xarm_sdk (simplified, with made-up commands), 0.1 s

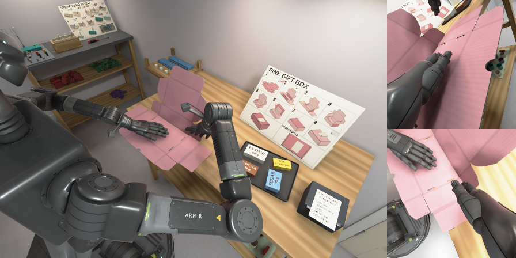R 389 -189 937, -53 9 -84, 75 51 -42, 30, tips 55 104 74, 26 143 97, 5 154 102, -17 145 97, -40 122 85. L 398 89 783, 16 -22 -96, -55 79 -27, 29, tips 55 -104 74, 26 -143 97, 4 -153 102, -18 -145 97, -40 -123 85. Base. Camera 12 -473 1530, 56 41 -72, 58 -81 0
right.set_servo_cartesian([389.1, -189.1, 937.1, -153.8, -19.8, 114.9])
right.set_gripper_position(262)
right.move_thumb(55.0, 103.9, 74.3)
right.move_index(26.4, 143.2, 96.7)
right.move_middle(4.6, 153.7, 101.9)
right.move_ring(-17.4, 145.1, 97.2)
right.move_little(-40.0, 122.5, 85.5)
left.set_servo_cartesian([398.2, 89.4, 783.5, -164.4, 0.2, -145.3])
left.set_gripper_position(255)
left.move_thumb(55.5, -104.1, 74.3)
left.move_index(26.4, -143.0, 96.6)
left.move_middle(4.4, -152.6, 102.3)
left.move_ring(-18.2, -145.3, 97.1)
left.move_little(-40.4, -122.6, 85.4)
base.move(0.0, 0.0, 0.0)

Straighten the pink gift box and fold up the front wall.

right.set_servo_cartesian([389.6, -189.1, 936.7, -153.7, -19.8, 114.9])
right.set_gripper_position(259)
right.move_thumb(55.1, 103.8, 74.4)
right.move_index(26.4, 143.2, 96.6)
right.move_middle(4.4, 153.0, 102.5)
right.move_little(-39.9, 122.3, 85.8)
left.set_servo_cartesian([398.7, 89.0, 779.4, -165.7, -0.1, -145.0])
left.set_gripper_position(221)
left.move_thumb(55.7, -103.9, 74.5)
left.move_index(26.4, -143.1, 96.5)
left.move_middle(0.3, -144.6, 110.3)
left.move_ring(-18.1, -144.7, 97.3)
left.move_little(-40.8, -122.7, 85.5)
base.move(0.0, 0.2, 0.0)
